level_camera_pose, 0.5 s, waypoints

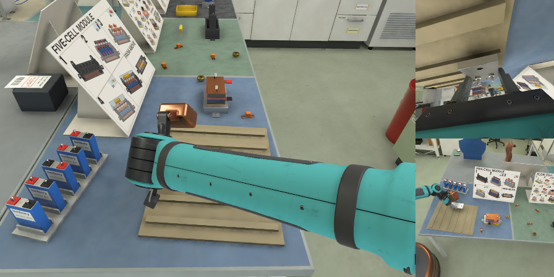R -73 498 502, 5 70 72, -100 1 6, 58. Base. Camera 541, 1 65 76, 100 -2 0
R482624376505570572400501506058 B500500500

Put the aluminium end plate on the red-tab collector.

R493602416502569572400500503046
